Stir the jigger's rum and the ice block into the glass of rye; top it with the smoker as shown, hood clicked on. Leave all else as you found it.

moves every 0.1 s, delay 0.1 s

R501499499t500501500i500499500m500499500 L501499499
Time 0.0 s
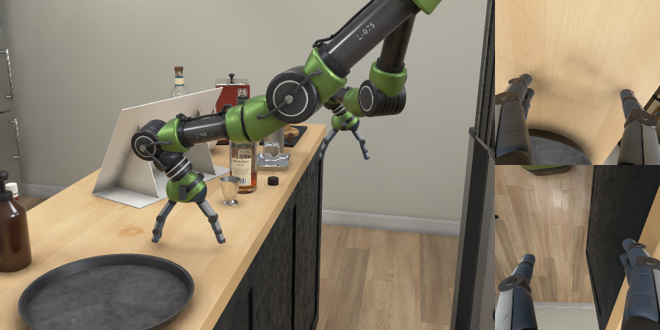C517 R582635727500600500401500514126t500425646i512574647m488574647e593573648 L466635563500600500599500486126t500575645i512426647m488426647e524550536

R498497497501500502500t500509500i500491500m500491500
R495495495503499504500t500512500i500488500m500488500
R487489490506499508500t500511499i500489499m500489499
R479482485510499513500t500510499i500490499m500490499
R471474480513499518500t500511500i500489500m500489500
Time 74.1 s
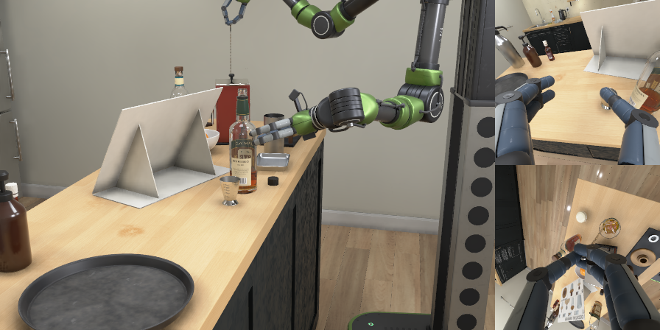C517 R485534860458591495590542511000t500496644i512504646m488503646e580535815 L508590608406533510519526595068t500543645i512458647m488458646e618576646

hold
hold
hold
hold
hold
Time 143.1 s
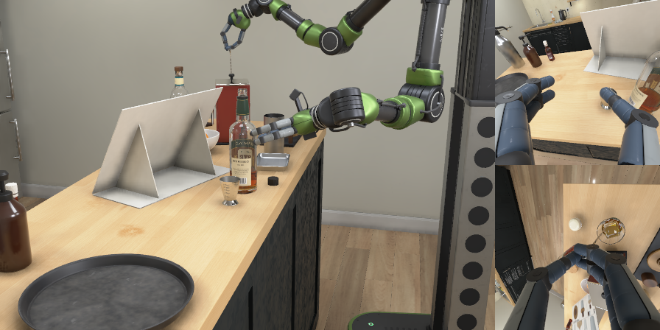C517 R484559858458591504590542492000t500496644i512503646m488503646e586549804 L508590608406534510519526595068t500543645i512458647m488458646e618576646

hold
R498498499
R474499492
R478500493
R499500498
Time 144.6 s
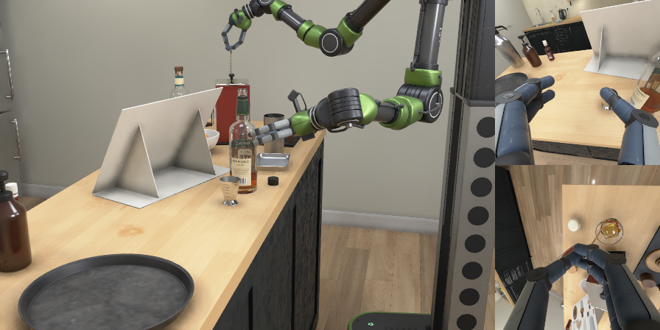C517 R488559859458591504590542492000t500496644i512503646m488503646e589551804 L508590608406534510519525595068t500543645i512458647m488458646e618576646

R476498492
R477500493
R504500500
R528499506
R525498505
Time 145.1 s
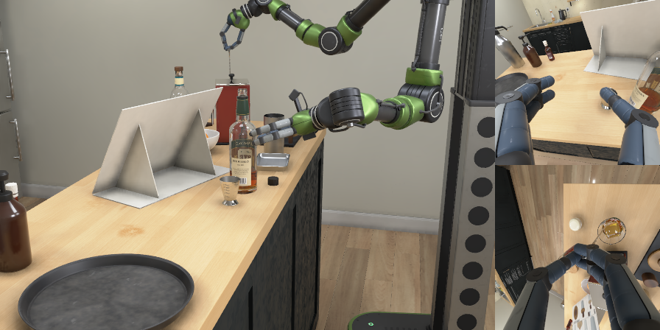C517 R484559858458591504590542492000t500496644i512503646m488503646e587550804 L508590608406534510519526595068t500543645i512458647m488458646e618576646

R507497501
R492498497
hold
hold
R498500498
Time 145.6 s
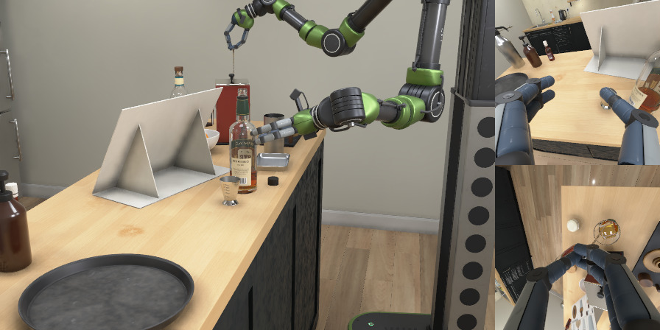C517 R487558859458591504590542492000t500496644i512503646m488503646e587550804 L508589608406533510519526595068t500543645i512458647m488458646e618576646

hold
hold
hold
hold
R501492500
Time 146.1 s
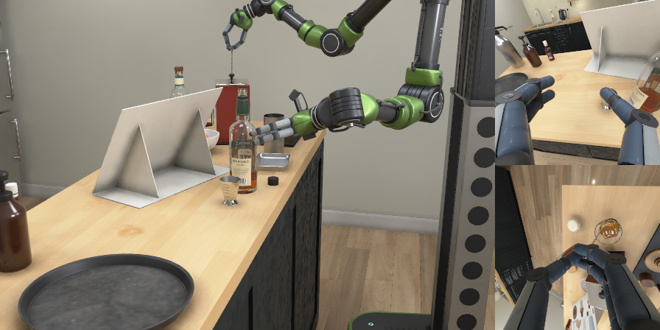C517 R486558859458591504590542492000t500496644i512503646m488503646e587550804 L508589608406533510519526595068t500543645i512458647m488458646e618576646

R500484500
R501468500
R501454500
R502443499
R502439499
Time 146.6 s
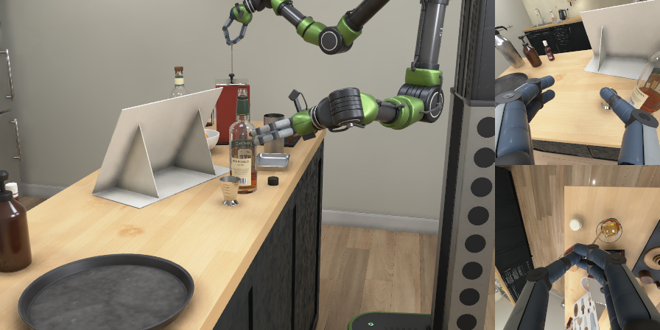C517 R486547859458591504590542492000t500496644i512503646m488503646e584546807 L508590608406533510519526595068t500543645i512458647m488458646e618576646

R504444497500499499500
R505452495500498499500
R509464490500496499500
R513474485500495498500
R519481479500493498500
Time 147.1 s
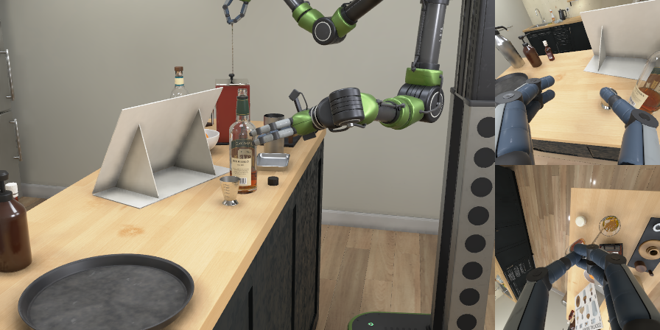C517 R488530857458591503591542494000t500496644i512503646m488503646e580539810 L508590608406533510519526595068t500543645i512458647m488458646e618576646

R524485473499491497500
R528487465499488496500
R532489458499486496500
R535491450499483496500
R537492444498481496500
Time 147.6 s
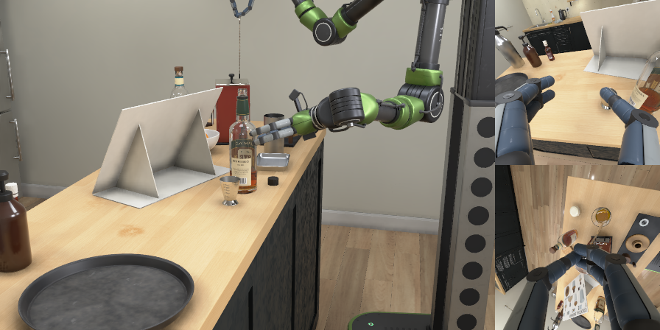C517 R498525843463593496592538508000t500496644i512503646m488503646e581542809 L508590608406533510519526595068t500543645i512458647m488458646e618576646

R538494438497479496500
R536495435497479497500
R533497431496478498500
R530498429495477499500
R526499427495477500500
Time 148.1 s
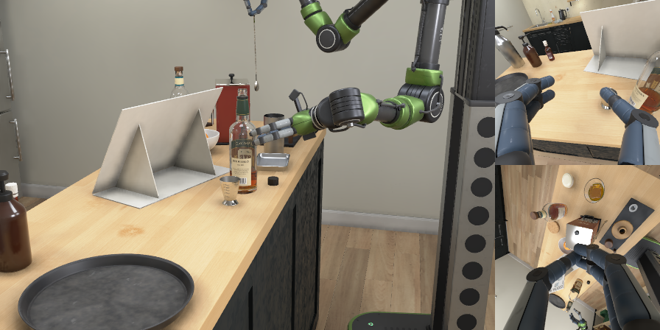C517 R510523821468593485589535530000t500496644i512503646m488503646e584548803 L508590608406533510519526595068t500543645i512458647m488458646e618576646

R522499426495476501500
R518500425495476502500
R515500425495475503500
R513500427496475504500
R511499429497475505500
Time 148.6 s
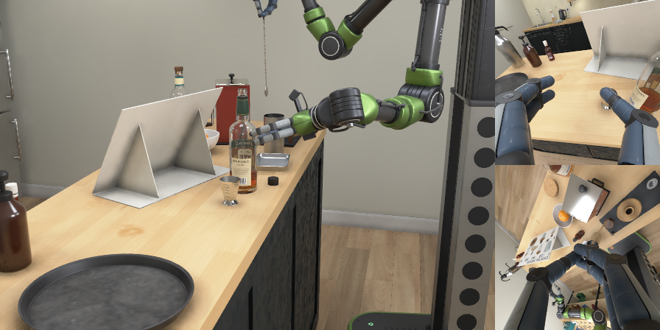C517 R517523789473591469573540556000t500496644i512503646m488503646e584553794 L508590608406533510519526595068t500543645i512458647m488458646e618576646

R509500432498475505500
R508500437499476504500
R507502444500478503500
R507503451501480503500
R506504460501483503500
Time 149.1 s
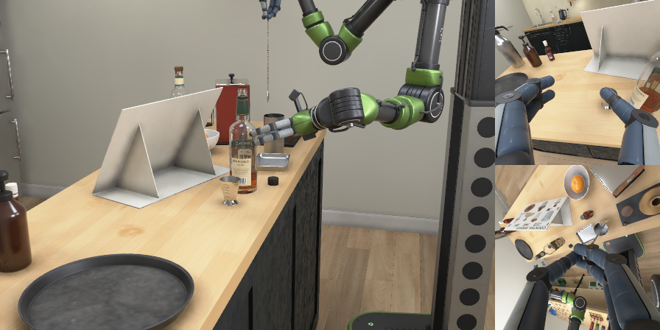C517 R520524765479590462550544575000t500496644i512503646m488503646e582555784 L508590608406533510519526595068t500543645i512458647m488458646e618576646

R506505467502486503500
R505506476502489502500
R504507482502491501500
R503506488501494500500
R502504493501496500500
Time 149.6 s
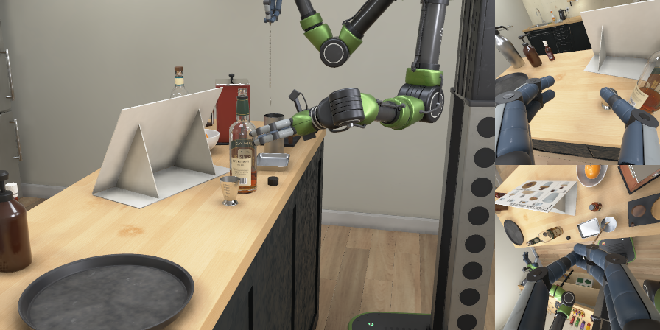C517 R521526756482590461538543582000t500496644i512503646m488503646e581556779 L508590608406533510519525595068t500543645i512458647m488458646e618576646

R502502497
hold
hold
hold
hold
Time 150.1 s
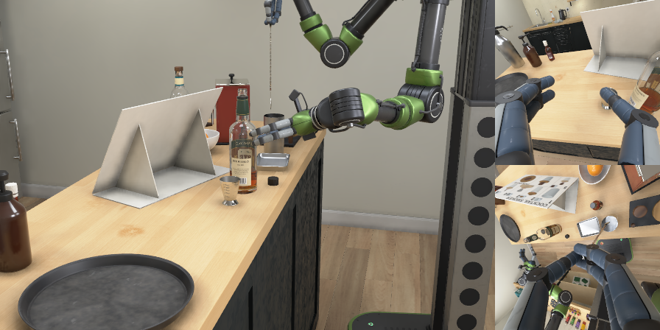C517 R521527754484591461535542583000t500496644i512503646m488503646e581556778 L508590608406533510519525595068t500543645i512458647m488458646e618576646

hold
hold
hold
hold
hold
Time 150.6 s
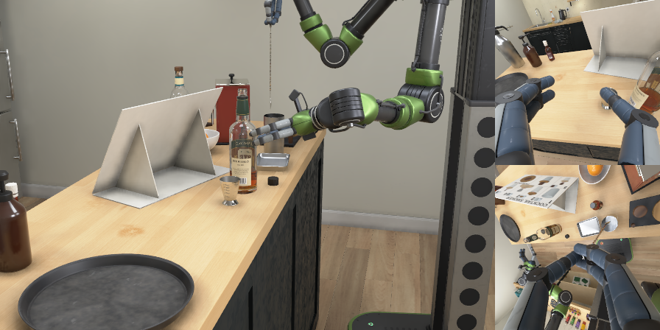C517 R521527754484591461535542583000t500496644i512503646m488503646e581556778 L508590608406533510519525595068t500543645i512458647m488458646e618576646

R501500501
hold
hold
hold
R501506500
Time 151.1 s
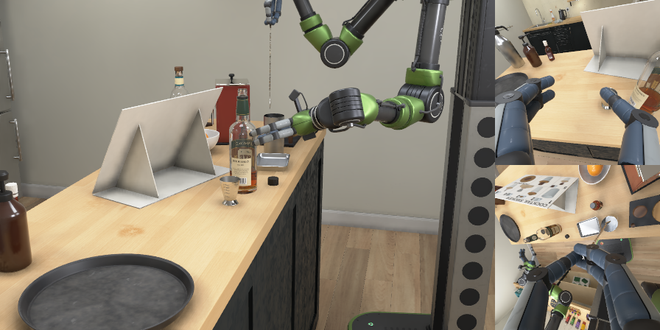C517 R521527754484591461535542583000t500496644i512503646m488503646e581557778 L508590608406533510519525595068t500543645i512458647m488458646e618576646

R501514500
R501529500
R501542500
R501555500
R502562500
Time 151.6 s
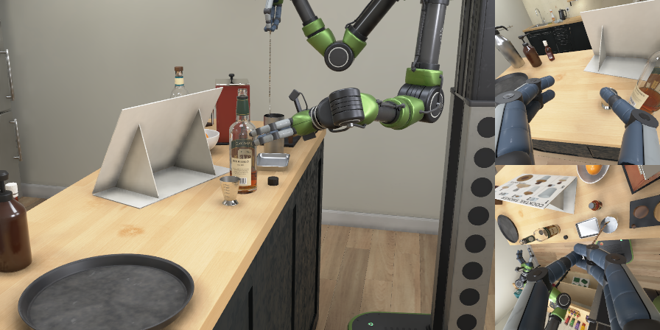C517 R521536754484591461536542583000t500496644i512503646m488503646e589562776 L508590608406533510519525595068t500543645i512458647m488458646e618576646

R502566501
R503565500
R510557499500500502500
R519546497501500504500
R531531495501500507500
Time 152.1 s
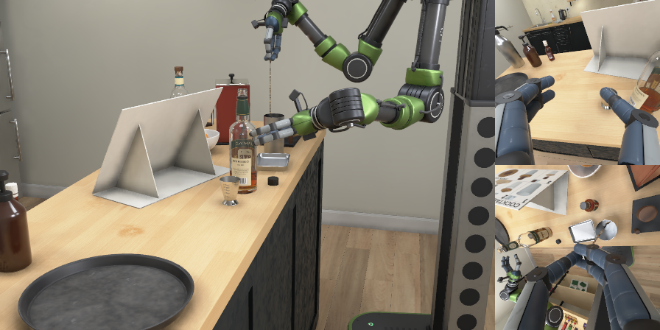C517 R523562754483590461535543583000t500496644i512503646m488503646e605570771 L508590608406533510519525595068t500543645i512458647m488458646e618576646

R539519493502500509500
R542513492502500509500
R542512492502500508500
R540513492502500508500
R537514493501500507500
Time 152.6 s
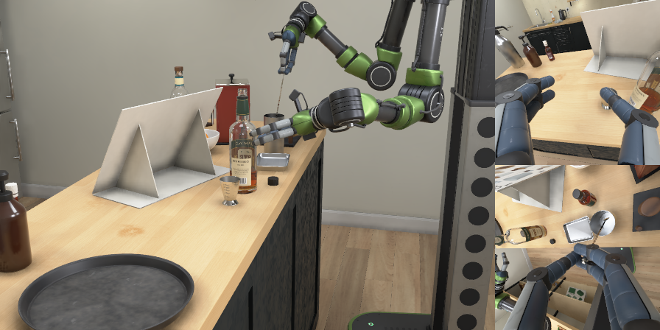C517 R536569751473589463531544585000t500496644i512503646m488503646e626576765 L508590608406533510519525595068t500543645i512458647m488458646e618576646

R532514494501500506500
R526511495501500504500
R517507497t500503499i500498499m500497499
Rt500501500i500499500m500499500
R504501500500500501500
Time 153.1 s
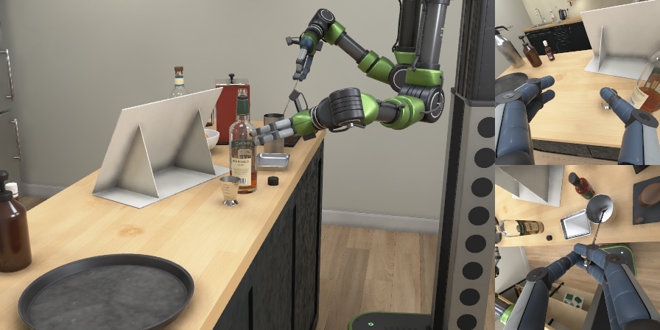C517 R546573749467588465528544585000t500496644i512504646m488503646e640576761 L508590608406533510519525595068t500543645i512458647m488458646e618576646

Rt500501500i500499500
hold
hold
hold
Rm500499499
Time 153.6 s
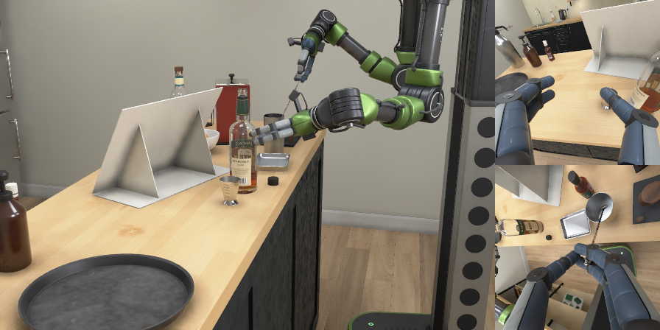C517 R546573749467588465527545585000t500495645i512504646m488503647e640576761 L508590608406533510519525595068t500543645i512458647m488458646e618576646

Rt500496500i500504500m500504500
Rt500486501i500513500m500513500
Rt500481501i500519500m500519500
Rt500484500m500517500
Rt500491500m500510500
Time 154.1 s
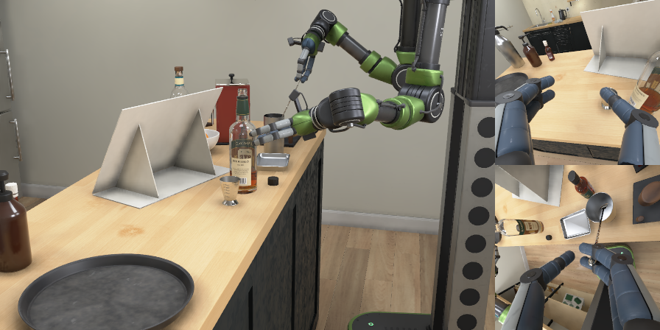C517 R546573749467588465527545585024t500479645i512520646m488519646e640576761 L508590608406533510519525595068t500543645i512458647m488458646e618576646

Ri500505500
hold
hold
hold
R503499504
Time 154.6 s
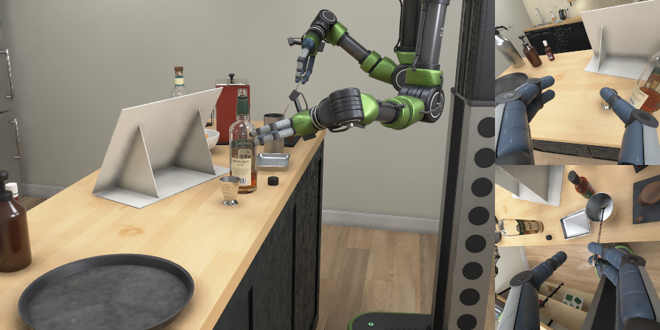C517 R546573749467588465527545585031t500475645i512524646m488524646e640576761 L508590608406533510519525595068t500543645i512458647m488458646e618576646

R505498508i500501501
R507497513
R508494516i500500501
R510488518i500499500
R511482519
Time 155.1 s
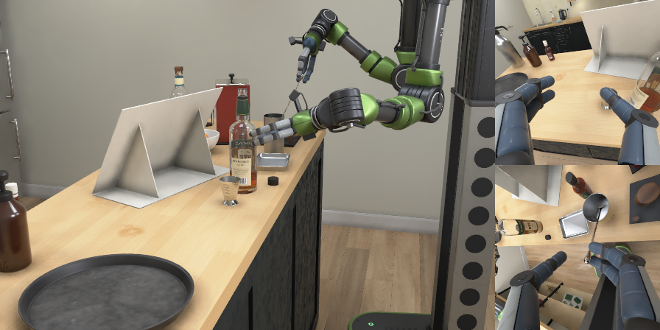C517 R548572753467587465527545585032t500475645i512525647m488524646e640576761 L508590608406533510519525595068t500543645i512458647m488458646e618576646

R511480516
R509483513
R506488508
hold
hold
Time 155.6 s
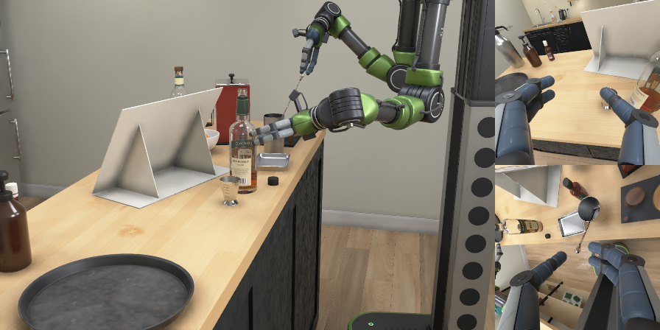C517 R551566758466587465528545585031t500475645i512524647m488524646e637576762 L508590608406533510519525595068t500543645i512458647m488458646e618576646

hold
hold
R498498504500501499500t500496500i500504499m500504500
R493497509501503498500t500490500i500510499m500510500
R486500519502507497500i500509500
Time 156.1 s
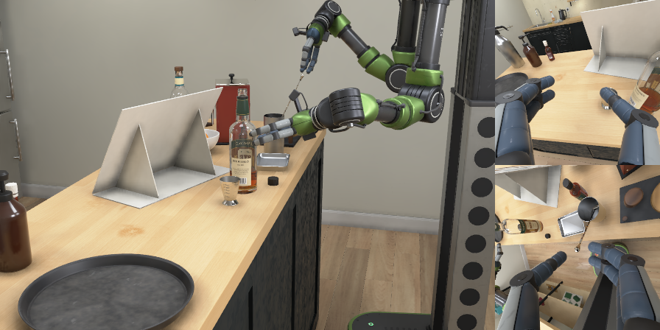C517 R551565758467588465528544585035t500473646i512526647m488526646e635576763 L508590608406533510519525595068t500543645i512458647m488458646e618576646

R480505529503510495500
R478517539504513492500m500503500
R480529546506515490500t500499500
R484540549507516489500i500501500
R488546549508515489500
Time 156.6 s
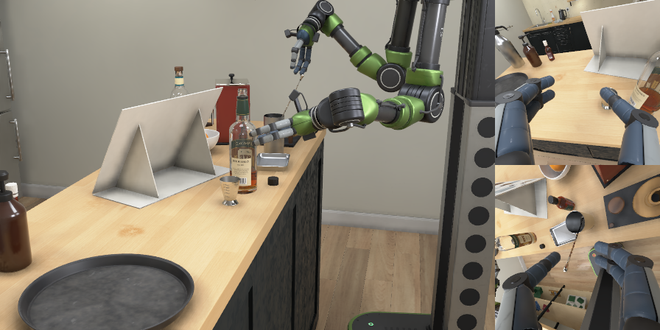C517 R543573773472593475546536581051t500465645i512533647m488534646e629576767 L508590608406533510519525595068t500543645i512458647m488458646e618576646

R491549549508515489500
R493551548508514488500
R494552548507514488500
R494552549508513488500
R495552549508513488500
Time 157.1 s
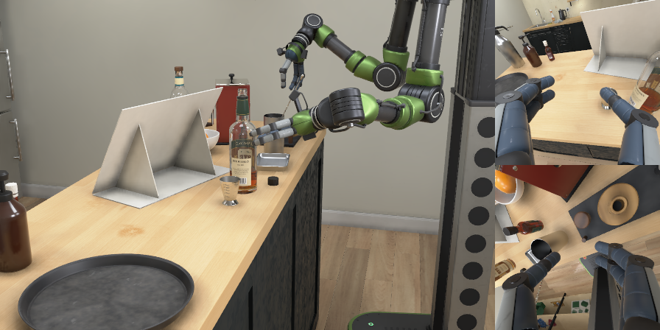C517 R540592792484598488566520573051t500465645i512534647m488534646e627576769 L508590608406533510519525595068t500543645i512458647m488458646e618576646

R496551548508513488500
R497548545507512489500
R497542540506511490500
R498532531505508493500
R499522522504506495500
